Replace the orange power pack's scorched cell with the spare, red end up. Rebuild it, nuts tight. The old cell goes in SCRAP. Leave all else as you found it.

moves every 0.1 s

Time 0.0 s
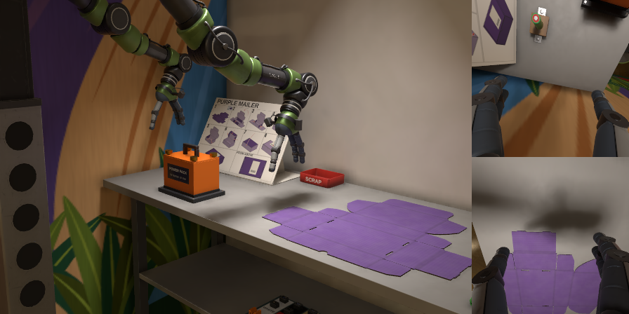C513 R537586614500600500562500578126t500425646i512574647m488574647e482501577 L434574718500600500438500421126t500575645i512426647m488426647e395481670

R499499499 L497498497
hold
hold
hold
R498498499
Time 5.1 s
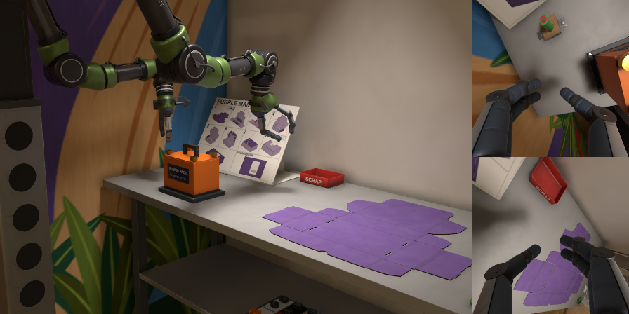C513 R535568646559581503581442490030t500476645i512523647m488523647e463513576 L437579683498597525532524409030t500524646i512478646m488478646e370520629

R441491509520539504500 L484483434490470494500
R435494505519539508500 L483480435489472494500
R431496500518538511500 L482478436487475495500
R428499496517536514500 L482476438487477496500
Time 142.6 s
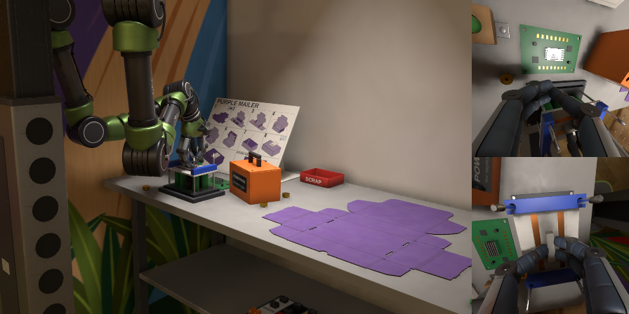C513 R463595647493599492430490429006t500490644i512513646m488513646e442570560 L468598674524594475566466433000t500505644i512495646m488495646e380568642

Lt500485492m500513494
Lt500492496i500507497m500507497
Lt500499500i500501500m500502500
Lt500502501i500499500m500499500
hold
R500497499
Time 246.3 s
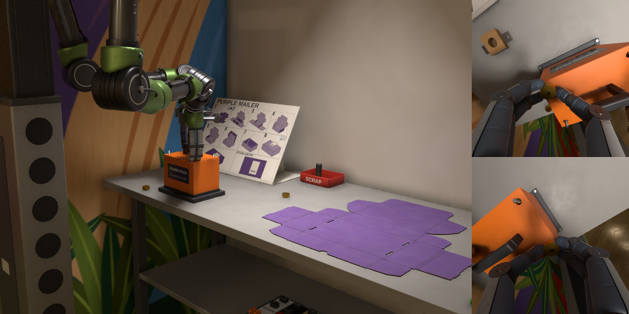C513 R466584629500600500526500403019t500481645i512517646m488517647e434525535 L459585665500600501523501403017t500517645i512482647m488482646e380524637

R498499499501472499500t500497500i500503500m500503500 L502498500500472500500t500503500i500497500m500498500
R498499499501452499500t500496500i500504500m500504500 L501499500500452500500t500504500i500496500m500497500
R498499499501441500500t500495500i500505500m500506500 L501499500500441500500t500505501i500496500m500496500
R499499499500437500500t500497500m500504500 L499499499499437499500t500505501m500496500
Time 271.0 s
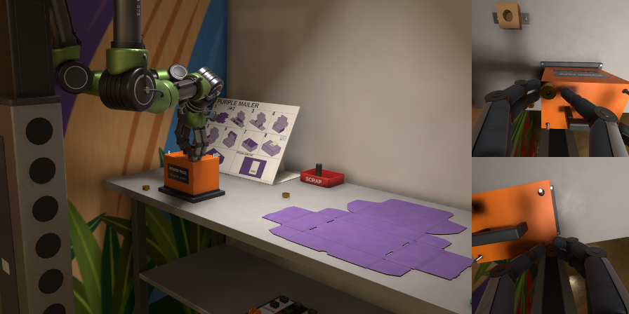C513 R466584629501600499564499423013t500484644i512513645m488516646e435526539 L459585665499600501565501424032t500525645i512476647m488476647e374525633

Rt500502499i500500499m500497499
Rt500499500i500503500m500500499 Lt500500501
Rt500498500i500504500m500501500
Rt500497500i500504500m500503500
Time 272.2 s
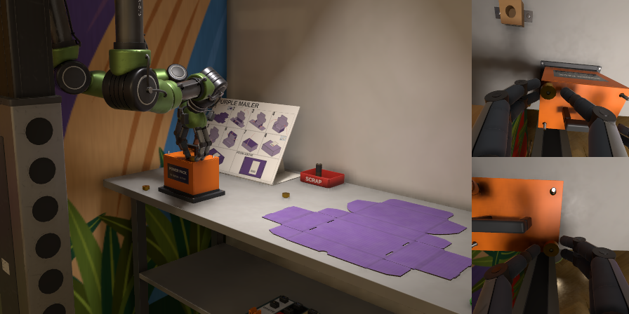C513 R466584629500600500580500440030t500476646i512523646m488523646e438526543 L459585665500600500573500432031t500524646i512476647m488476647e372525632

R498499499500465500500t500501500i500499501m500499501 L500499500500458500500t500499500i500502500m500502500
R499499500500472500500t500504499i500498500m500498500 L500499500500466499500t500496499i500503499m500504499
Rt500501500i500499500m500499500 L500499499500479499500t500499500i500502500m500502500
R499499500500492500500
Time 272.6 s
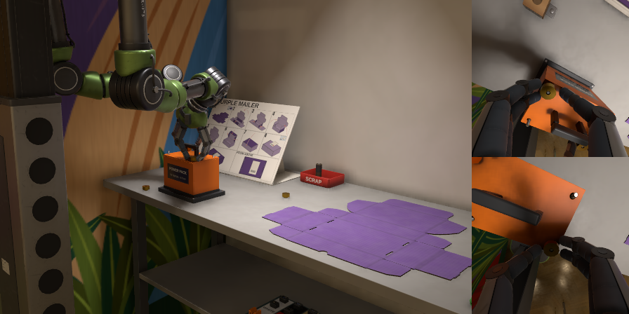C513 R466584629500600501595500468027t500478645i512522646m488522646e440526548 L460585665500600500593500464027t500522645i512478646m488479646e368526629

R499499499 Lm500499500
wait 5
R499500499 L499500500
hold
hold
Rt500505500i500495500m500496500 Lt500496500i500505500m500505500
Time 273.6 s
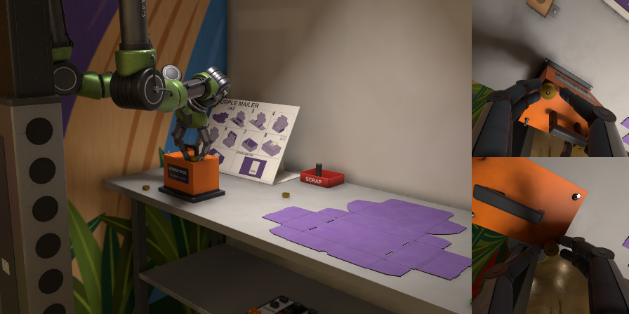C513 R466584629500600500596500471028t500477645i512522646m488522646e440526548 L459585665500600500594500467028t500523645i512478647m488478646e367526629

R499500499 L499499500
Rt500505500m500496500 Li500505500
Rt500505500i500495500m500496500 L500499500t500496500i500505500m500505500
Rt500500499m500496500 L500499500m500499500
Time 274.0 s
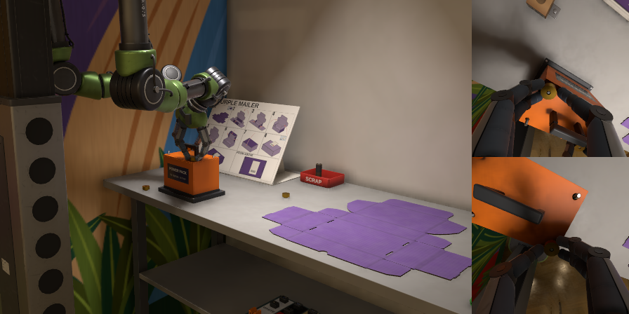C513 R466584629500600500596500471019t500482646i512517647m488518647e440526548 L459585665500600500594500467019t500519645i512483647m488482647e367526629

R500500499500501500500t500506498i500496499m500496499 L500499500501501500500t500496501i500500499m500499500
R500500500500507501500t500517492i500488495m500488495 L500499499501507500500t500494497i500507497m500507497
R499500500500514501500t500527486i500481491m500480491 L500499499501514500500t500484492i500515494m500517494
R499500500500520500500t500528485i500479490m500479490 L499499499500519500500t500483491i500516494m500518493
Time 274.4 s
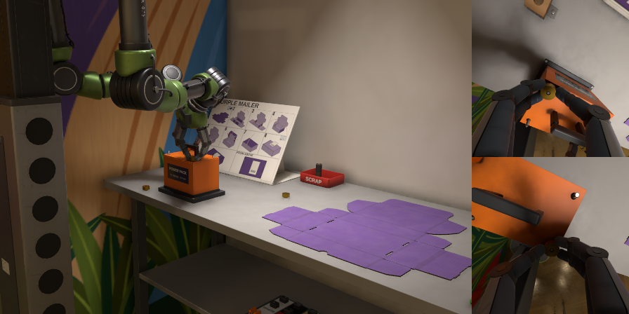C513 R466584629500600500594500465014t500484644i512514646m488517646e440526548 L459585666500600500592500462015t500515644i512485646m488483646e368526629

R499499499500522500500t500528485m500477490 L500499499500522500500t500482491i500517493m500518493
R500499499500523500500m500476489 L499499499500523500500t500479489i500519492m500520492
R500499498500524500500 L499499499500524500500t500476486i500521490m500523490
R499499499500524500500m500475489 L499499498500524500500t500475486i500521490m500524489
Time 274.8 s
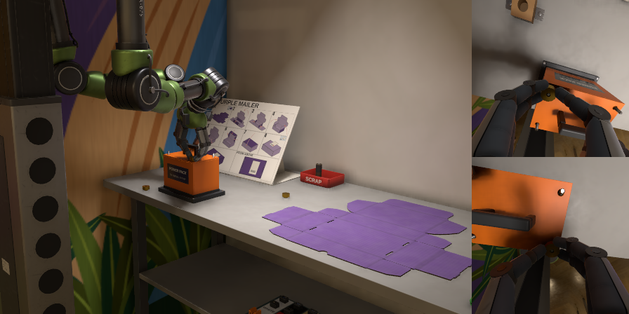C513 R466585629500600500583500444012t500485644i512512645m488517646e438526544 L460585666500600501581500441011t500514643i512490644m488483646e371526631

R499499499500523500500 L499498498500523500500i500515493m500525488
R499499499500517500500 L498498498500518500500i500513494m500526488
R500499499500511500500
Li500511496
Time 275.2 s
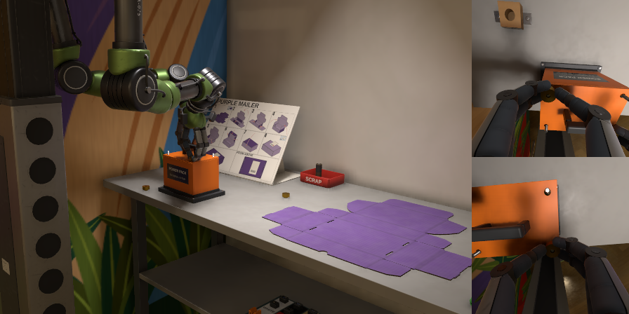C513 R466585629499600499570500429012t500486644i512512645m488517646e436526541 L460585666500600501567501426010t500514643i512492644m488482646e374525633

hold
Rt500526486i500484493m500475488
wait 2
R500498499t500514494i500492497m500487495 Lt500487495i500505498m500514495
Rt500501500i500499500m500499500 Lt500501500i500501500m500501500
Rt500499500i500501500m500501500 L498498498t500501500i500499500m500499500
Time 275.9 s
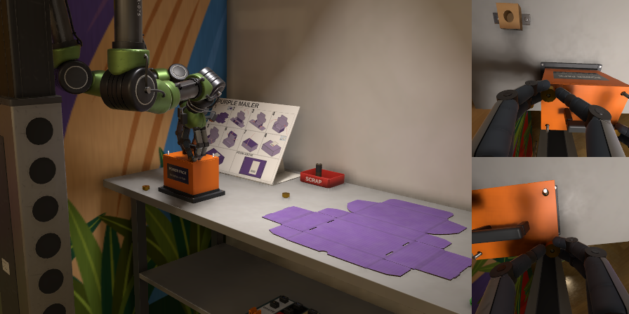C513 R466584629500600499569500427014t500484644i512512645m488519647e436526541 L460585666500600501566501425013t500516644i512491645m488481647e374525633

R499498499t500498500i500503500m500502500 Lt500502500i500498500m500498500
Rt500497500i500504500m500503500 Lt500502500i500497500m500497500
R499496498t500501499i500499499m500499499 L498497498t500499499i500501499m500501499
R499485499500501500500t500498500i500503500m500502500 L498487498t500504500i500491500m500497499
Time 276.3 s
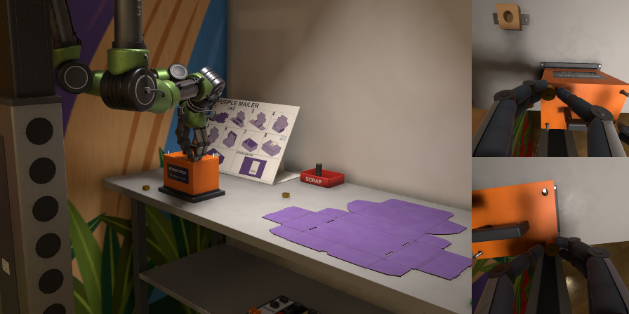C513 R466584629499600499569500427019t500482644i512515645m488520646e436526541 L460584665500600501566500425017t500518644i512488645m488479647e374525633

R503475499500502500500 L494476498t500505501i500488501m500497500
R520477502500507500500i500505500 L479471494i500487501
R540488504500511500500t500497500i500505500 L462473489500499500500t500503501i500494501m500499500
R557504506500515500500t500497501i500504501m500501500 L447482484500498500500t500502501i500499501
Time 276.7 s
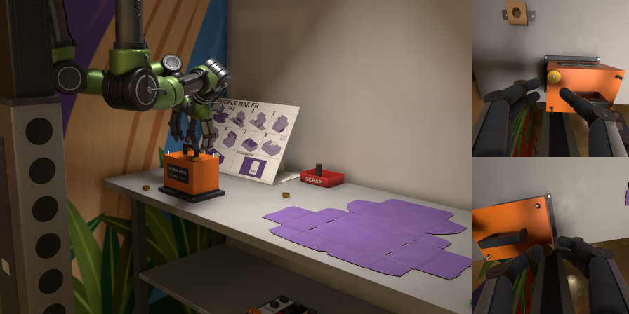C513 R473578630499600500563500422025t500479644i512520645m488522646e437526543 L453576663500600501566500425030t500523645i512476646m488477646e370526631

R565517507500516500500t500497501i500503501 L439491482
R568524507500517499500i500502501 L437503482500498500500
R568527507500517499500t500498500 L439515482500498501500
R568527507500517499500t500499500 L448531484500497501500
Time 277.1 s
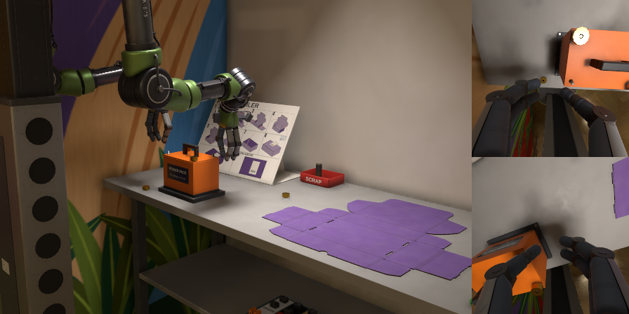C513 R494585633499600500548500412029t500476645i512522646m488523646e444526552 L434577658500600501568500426030t500524645i512477647m488477646e354526620

R568527507500517499500 L458544487
R569528507500517499500i500501500 L471556491500498500500
R569528507500517499500 L481561494500498500500
R569528507500517499500 L490560497500498500500
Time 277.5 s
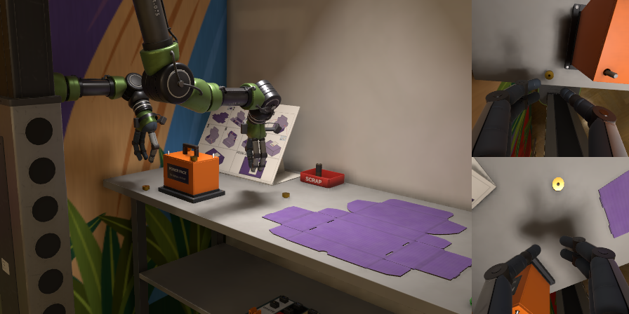C513 R516594636499600500531500405029t500476645i512523646m488523646e456524562 L425594655500600500570500428030t500524645i512477647m488477646e347524613

R567528507500517499500 L495555498500498500500
R561529506500516499500 L497544499
R552530505500514499500 L498533499
R536529502500511499500 L499519499
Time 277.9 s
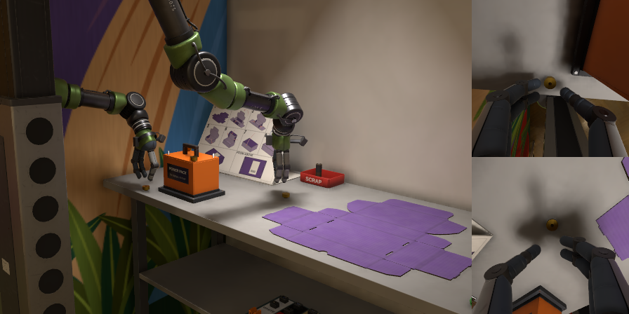C513 R535604638499600500514500401029t500476645i512523646m488523646e472517572 L424608655500600500571500429030t500524645i512477647m488477646e349524615

R521525501500508499500 L499509499
R508517499
hold
R500503499500501499500
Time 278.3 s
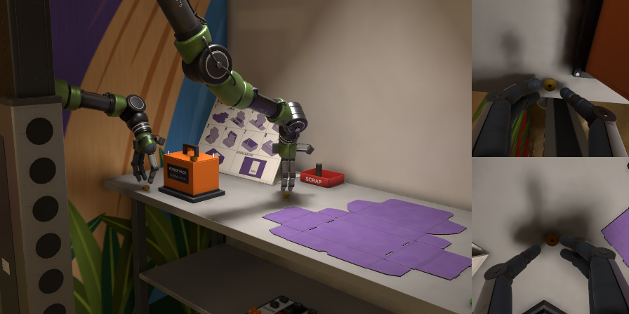C513 R539609638499600500509500400029t500476645i512523646m488523646e479513576 L424610655500600500571500429030t500524645i512477647m488477646e349524615

hold
hold
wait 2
R500506499 L499507499
R501513499501500499500 L499515498
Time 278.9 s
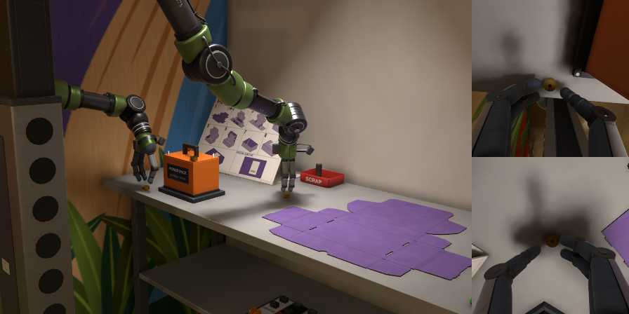C513 R539610638500600500509500400029t500476645i512523646m488523646e480512576 L424610655500600500571500429030t500524645i512477647m488477646e349524615

R501517499 L499519498
R501516500t500503500i500496500m500496500 L500518498t500496500i500505500m500503500
R500511499t500504500m500495500 L500513499t500495500m500509500
R500506499t500504500i500495500 L499508499t500495500i500506500m500504500
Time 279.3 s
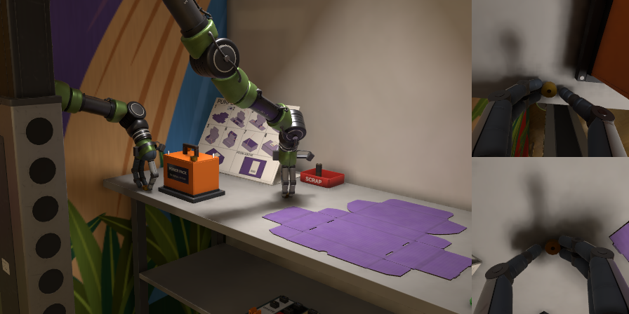C513 R540616638500600500509500400025t500478645i512521646m488520647e484508580 L424616654500600500571500429024t500521645i512480647m488480646e350525616

R499502499t500504500i500495500m500495500 L499504499t500495500i500506500m500504500
Rt500504500i500495500m500495500 Lt500499500i500502500m500501500
Rt500504500i500496500 Lt500494498i500505498m500506499
Rt500504499i500497499m500497499 Lt500488495i500509496m500509497
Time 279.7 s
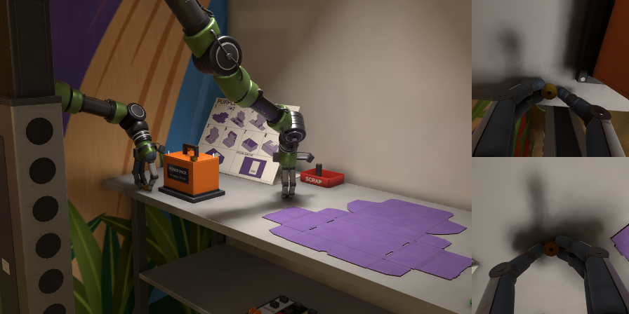C513 R540616638500600500509500400017t500482645i512516647m488516647e486507580 L424617654500600500571500429017t500518645i512484647m488483646e351525617

R499497500t500509496i500494497m500493497 L499499500t500486494i500511496m500511496
R499496499t500514494i500490496m500489496 L499497500
R499495499m500490496 L499496500
Ri500489496m500488495
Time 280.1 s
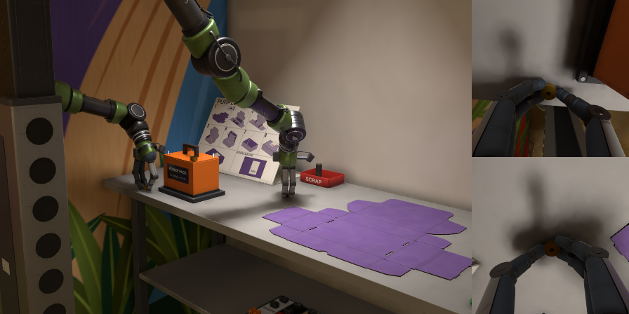C513 R540616638500600500509500400014t500484644i512515646m488515646e485508580 L424616654500600500571500429014t500515644i512485646m488485646e350525616

hold
hold
Rm500489496
hold
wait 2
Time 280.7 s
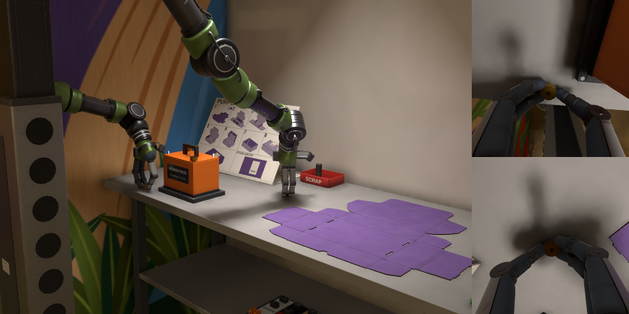C513 R540615638500600500509500400014t500484644i512515646m488515646e484509579 L424616654500600500571500429014t500515644i512485646m488485646e350525616

hold
R499498500
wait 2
R498485500500497500500 L499485499500496500500
R494472500500492500500 L500469499500492500500
R479460500500483500500 L500450499500487500500
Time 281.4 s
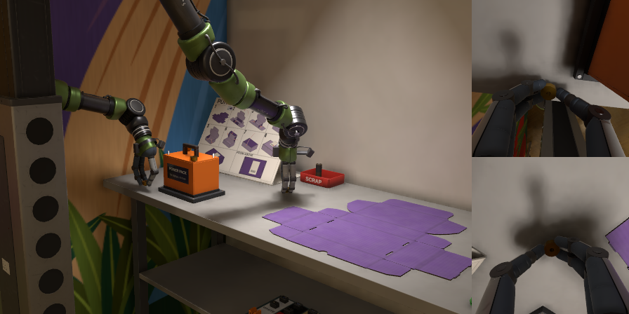C513 R539611639500600501513501401014t500484644i512515646m488515646e481511577 L424611654500600500574500433014t500515644i512485646m488485646e349524615

R462455500500474500500 L501437499500483500500
R448456501499468500500 L504429498500480500500
R440459502499464500500 L509427497500478500500
R436461503499463500500 L521432494500478500500
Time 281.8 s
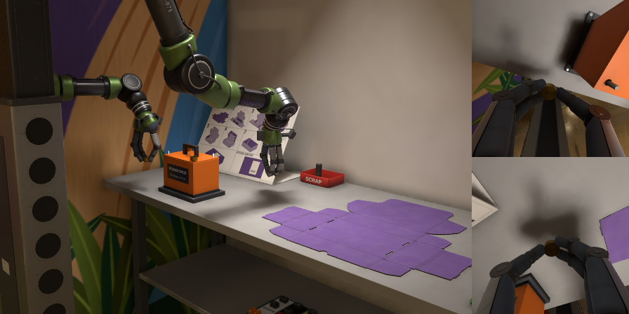C513 R524597639501600500545500411014t500484644i512515646m488515646e469519571 L426589654500600500586500450014t500515644i512485646m488485646e343523611

R435463503500462500500 L533440491500478500500
R435464503500462501500 L544457488500479500500t500489496i500511496m500511496
R435464503500462501500 L549474486500481499500
R435464503500462501500 L541494488499485499500
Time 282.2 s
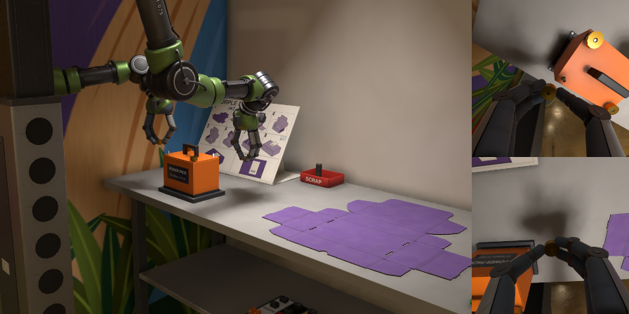C513 R504586640501600500577499436014t500484644i512515646m488515646e459522566 L439576651499600501595501470014t500516644i512485646m488485646e344524617

R435464503500462501500 L528506491499489499500
R438468502500464501500 L513510495
R443475502499468501500 L505506497500496499500
R456490502499475501500
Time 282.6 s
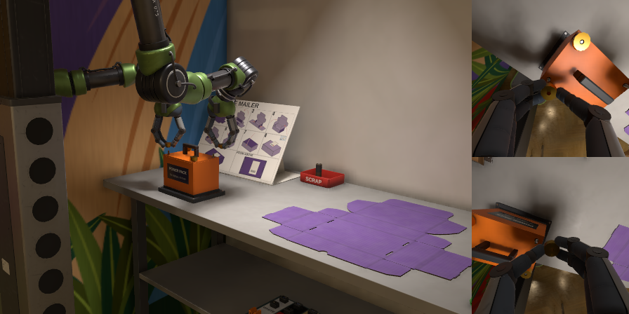C513 R486576641501600500595499468014t500484644i512515646m488515646e452524564 L444579649500600500597500477014t500516644i512485646m488485646e347525620

R471503501500481501500
R485508501500489501500
hold
R497502500
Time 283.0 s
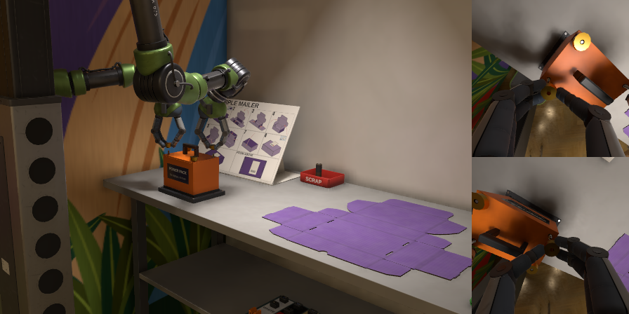C513 R480578641500600500598500480014t500484644i512515646m488515646e451524565 L444579649500600500598500478014t500516644i512485646m488485646e347525620

hold
hold
hold
hold
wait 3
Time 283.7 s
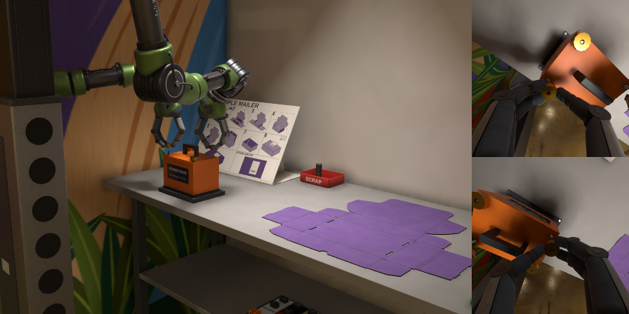C513 R480578641500600500598500481014t500484644i512515646m488515646e451524565 L444579649500600500598500478014t500516644i512485646m488485646e347525620

R500500499
hold
R500500499
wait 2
R500500500 L499501500
R500502501 L499503502
R500504503 L499504503
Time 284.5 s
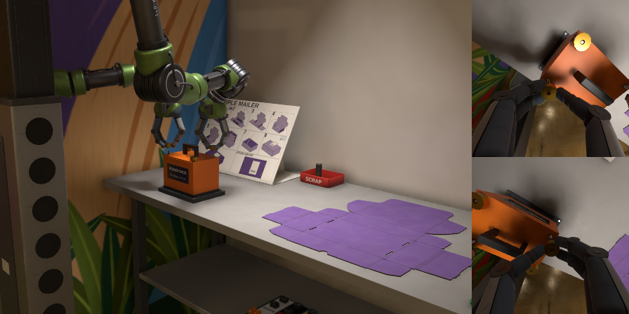C513 R480579641500600500598500481014t500484644i512515646m488515646e451524565 L444579649500600500598500478014t500516644i512485646m488485646e347525620

R500505504 L499505504500501500500
R500506504 L499506503
R500506502 L500506502
R500507501 L500506501
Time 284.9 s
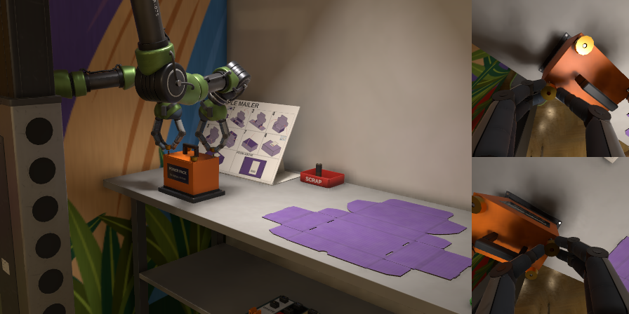C513 R481581642500600500598500481014t500484644i512515646m488515646e452524566 L444581651500600500597500477014t500516644i512485646m488485646e348525620

R500507500 L500507500
R500507500 L499507500
R500507500 L499507500
R500506499 L499505500
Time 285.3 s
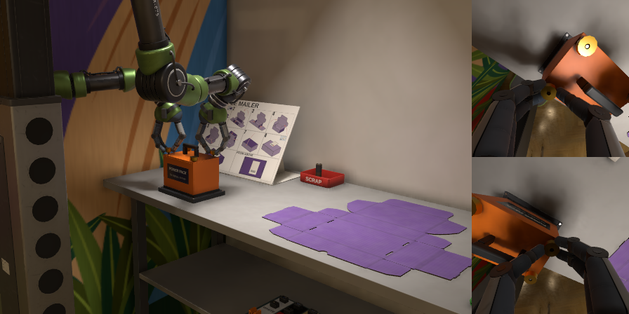C513 R481583643500600500598500481014t500484644i512515646m488515646e452524566 L444583651500600500597500477014t500516644i512485646m488485646e348525620

hold
hold
L500501499
R500500499
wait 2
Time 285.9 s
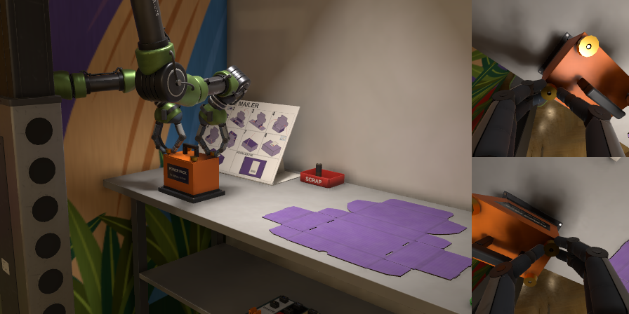C513 R481584643500600500598500481013t500484644i512514646m488514646e452523566 L444584651500600500597500477014t500516644i512486646m488485646e348525620

R500500499500514500500t500511496i500492497m500490496 L499501499500512500500t500490497i500508497
R500500500500536500500t500509497m500491497 L499501499500531500500t500491497m500509496
R500500500500557500500i500493498m500492497 L499501498500549500500i500507498m500509497
R500500500500569500500t500508497i500494498 L499500498500560500500t500492497i500506498m500507497
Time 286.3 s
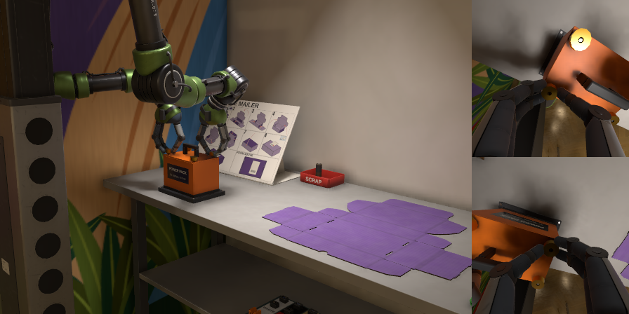C513 R481584643501600500589499454014t500483645i512514646m488514646e449524562 L444584651500600500589500454014t500517645i512486646m488486645e351525621

R500500500501574500500m500493497 L499500498500564500500
R500500500501576500500t500508498i500495499 L499500498499566500500
R500499500502575500500 L499500498499565500500t500491497
R500499500502573499500t500510497i500495498 L499500498499564500500t500490497i500507498m500508497
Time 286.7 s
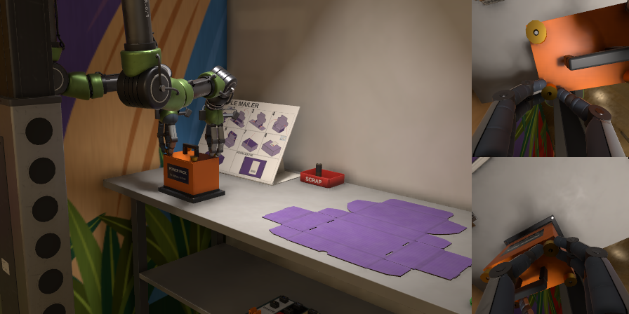C513 R481584643500600498528498404014t500482645i512514646m488514646e443526552 L444584651500600501540501408014t500517645i512486646m488486645e361526625

R500499500502562499500t500505498i500497499m500496499 L499500498499554501500t500494498i500504498m500505498
R500500500502542499500t500501500i500500499m500499500 L499500498499537501500t500499500i500501500m500501500
R500500500502513499500t500499500i500501500m500501500 L500500498499511501500t500502500i500499500m500499500
R499500500501482500500t500497500i500502500m500502500 L500500499499481500500t500503500i500498500m500498500
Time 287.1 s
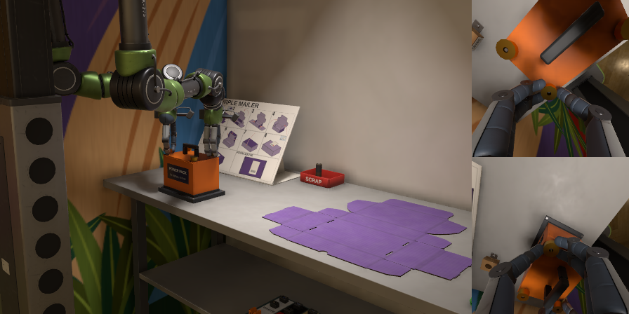C513 R481584643500600499477499403016t500482645i512515646m488515646e440526548 L444584651500600501495501400016t500517645i512484646m488484646e368526629

R498500500500458500500t500496500i500504500m500503500 L500500499500458500500t500504500i500497500m500497500
R498499500500443500500t500494500i500507500m500506500 L500500499500444500500t500505500i500494500m500495500
R498499500501437500500t500496500m500507500 L500500499500438500500i500494500m500494500
R499498501502435501500m500505500 L500499499500435499500t500503501i500495501m500496501
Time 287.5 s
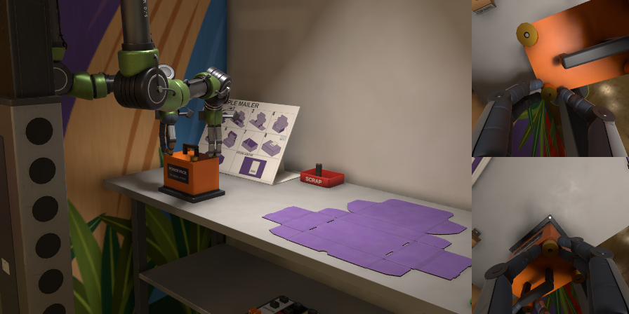C513 R481584643500600498527498404027t500476645i512521646m488521646e442526551 L444585651499600501545501410026t500523645i512479646m488479646e361526625

R499499500502434501500t500504501i500497501m500496501 L500499500500434499500t500497501i500504501m500502501
R499498501501434501500i500497501m500496501 L500499500500434499500i500504501m500503501
R499498500501442501500t500505500i500496500m500495500 L500499500500443498500t500495500i500506500m500504500
R499498500501461501500i500499499 L500499499500462498500t500498500i500502499m500502500
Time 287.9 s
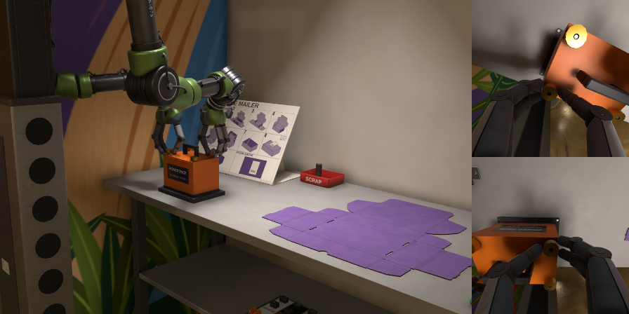C513 R481584643501600500582499443022t500480646i512519647m488519647e448525560 L444585651498600500592502460022t500520646i512482647m488480647e351525621

R499499500500488501500t500508497i500494498m500493498 L500499499500489498500t500495498i500505498m500504499
R500499500500519500500t500514494i500489497m500489496 L499499499500519499500t500488496i500509497m500509498
R500499500500543500500t500519492i500485495m500485494 L499499498500543500500t500487495i500511497m500510497
R500499500500557500500t500517493 L499499498500557500500i500510497m500508497
